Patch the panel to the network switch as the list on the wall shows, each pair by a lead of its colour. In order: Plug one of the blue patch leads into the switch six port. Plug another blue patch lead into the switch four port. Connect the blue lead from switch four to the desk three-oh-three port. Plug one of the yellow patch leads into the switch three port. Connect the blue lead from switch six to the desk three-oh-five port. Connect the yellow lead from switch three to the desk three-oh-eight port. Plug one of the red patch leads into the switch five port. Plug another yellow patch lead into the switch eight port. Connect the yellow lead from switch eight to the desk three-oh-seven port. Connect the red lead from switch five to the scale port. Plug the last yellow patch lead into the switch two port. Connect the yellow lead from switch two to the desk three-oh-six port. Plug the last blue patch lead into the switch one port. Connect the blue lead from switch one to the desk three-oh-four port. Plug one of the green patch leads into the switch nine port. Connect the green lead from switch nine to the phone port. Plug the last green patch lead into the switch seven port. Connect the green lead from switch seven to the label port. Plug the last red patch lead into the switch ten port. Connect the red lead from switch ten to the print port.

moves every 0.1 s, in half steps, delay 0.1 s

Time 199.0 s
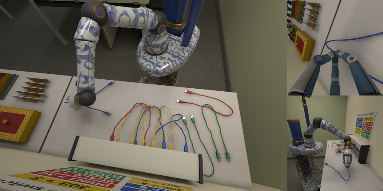C565 R392670322435573523569569477000t500494649i506503649m494504648e448582376

R493554502
R496554502500500500500
R497554500e489538492
R497544500
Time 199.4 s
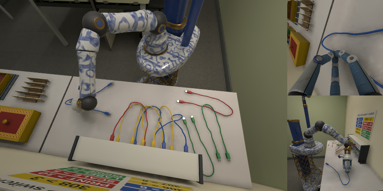C565 R390682323435572525568569475000t500494649i506503649m494504648e446589372

R499532501
R500516500
hold
hold
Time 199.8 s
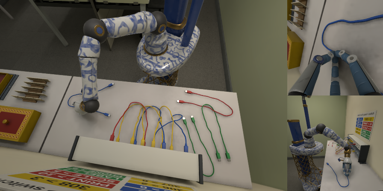C565 R389689323435572525568569475000t500494649i506503649m494504648e445595371

hold
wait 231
R503480506496500496500
R504460510490500490500t500512492i486492490m514492490
R507448513488500486500t500500496i497499495m502498495
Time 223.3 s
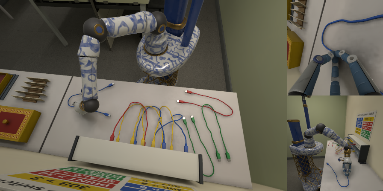C565 R390686323437574522569567474000t500494649i506503649m494504648e444590374

R507446513487500485500t500487499i508505498m491505498
R512448517487500482500t500487499i511507499m489506499e494454558
R517448522485500478500i511507500m489507500e491456567
R525454532482502466500i506504501m494504501
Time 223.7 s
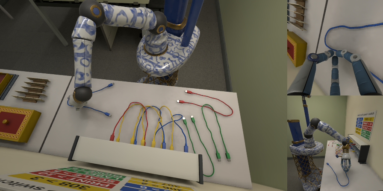C565 R392676326445582515576557468012t500485647i511506646m488506646e444581383

R536458540479504455500i502501500
R545468549482506447500
R552478556486508439500e478508590
R552488556494510436500e472530573
